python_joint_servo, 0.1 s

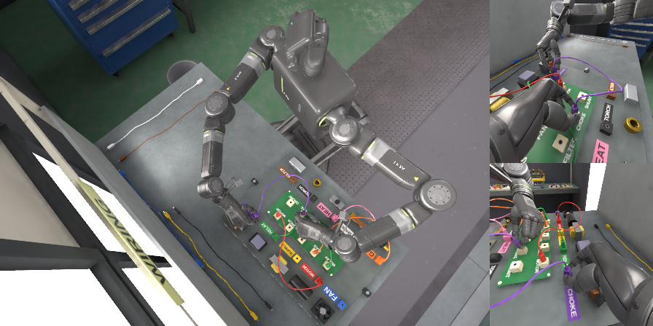R joints 87 -16 -81 42 121 -62 -18, 449 281 59, -56 21 -80, 27 96 6, 5, tips 16 33 124, 17 61 126, 7 45 62, -10 43 55, -21 41 49. L joints 76 108 -83 113 145 -62 -40, 289 374 67, -32 -51 -80, -82 57 -4, 8, tips 15 -30 124, 15 -63 125, 7 -43 72, -10 -41 63, -22 -39 58. Torso joints 193. Base. Camera 566 420 1169, -17 -29 -94, -85 53 -1
right.servo_j([1.525, -0.282, -1.415, 0.729, 2.109, -1.075, -0.316])
right.gripper.move(0.005)
right.move_thumb(0.016, 0.033, 0.124)
right.move_index(0.017, 0.061, 0.126)
right.move_middle(0.007, 0.045, 0.062)
right.move_ring(-0.010, 0.043, 0.055)
right.move_little(-0.021, 0.041, 0.049)
left.servo_j([1.328, 1.886, -1.456, 1.967, 2.537, -1.086, -0.700])
left.gripper.move(0.008)
left.move_thumb(0.015, -0.030, 0.124)
left.move_index(0.015, -0.063, 0.125)
left.move_middle(0.007, -0.043, 0.072)
left.move_ring(-0.010, -0.041, 0.063)
left.move_little(-0.022, -0.039, 0.058)
torso.move(0.193)
base.move(0.000, 0.000, 0.000)

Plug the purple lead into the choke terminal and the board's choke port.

right.servo_j([1.531, -0.282, -1.422, 0.738, 2.101, -1.072, -0.306])
right.gripper.move(0.009)
right.move_thumb(0.016, 0.031, 0.124)
right.move_index(0.017, 0.064, 0.126)
left.servo_j([1.328, 1.895, -1.444, 1.986, 2.517, -1.073, -0.690])
left.gripper.move(0.010)
left.move_thumb(0.015, -0.029, 0.124)
left.move_index(0.015, -0.064, 0.125)
left.move_middle(0.006, -0.044, 0.074)
left.move_ring(-0.010, -0.041, 0.065)
left.move_little(-0.021, -0.039, 0.058)
